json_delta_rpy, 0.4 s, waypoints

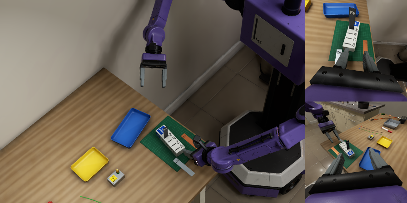R 567 -202 188, 58 69 -43, 81 -55 20, 77. L 593 69 60, 4 -77 -64, -100 -4 -1, 44. Camera 1125 720 1547, -30 -51 -81, -80 60 -8

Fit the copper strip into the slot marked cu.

{"right": {"position": {"x": 41.5, "y": 55.4, "z": -88.2}, "rotation": {"roll": -5.4, "pitch": 12.8, "yaw": 22.6}, "grip": 0.74}, "left": {"position": {"x": -46.8, "y": 12.1, "z": -10.1}, "rotation": {"roll": -1.4, "pitch": 0.1, "yaw": 3.6}, "grip": 0.36}}
